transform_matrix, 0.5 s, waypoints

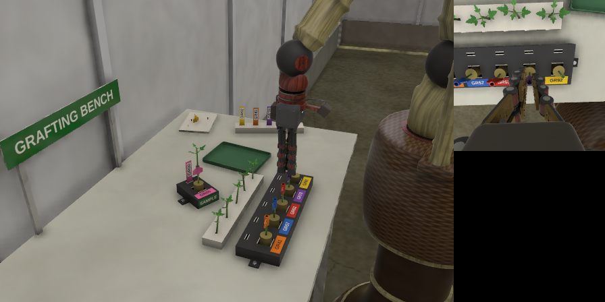R 277 387 112, 0 0 -100, 31 -95 0, 9. Base. Camera -208 1210 669, 56 -68 -48, -77 -63 -1
matrix: 0.952 0.308 -0.001 0.277 0.308 -0.952 0.004 0.387 0.001 -0.004 -1.000 0.112; gripper: 0.009
base: 0.000 0.000 0.000

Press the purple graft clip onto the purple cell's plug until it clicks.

matrix: 0.952 0.307 0.001 0.277 0.307 -0.952 0.005 0.387 0.002 -0.005 -1.000 0.111; gripper: 0.024
